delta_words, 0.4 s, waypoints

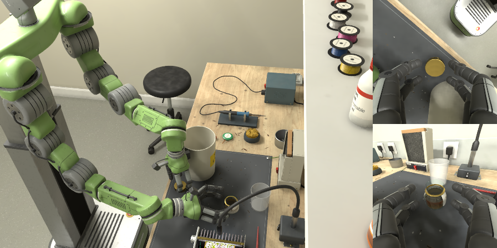R 63 1073 801, 94 22 24, 25 0 -97, 68, tips 18 -44 147, 18 40 147, -18 40 147, -18 -40 147. L -90 1079 908, 0 100 0, -43 0 90, 49, tips 18 33 147, 18 -33 147, -18 -33 147, -18 32 147. Camera 1119, -4 66 75, 100 6 0

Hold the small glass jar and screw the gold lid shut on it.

R right 28 down 13 away 7 tipaway 0 open 7t500498500i500506500m500506500r500494500 L right 1 down 22 tipaway 0 open 1t500500500i500499500m500499500r500501500
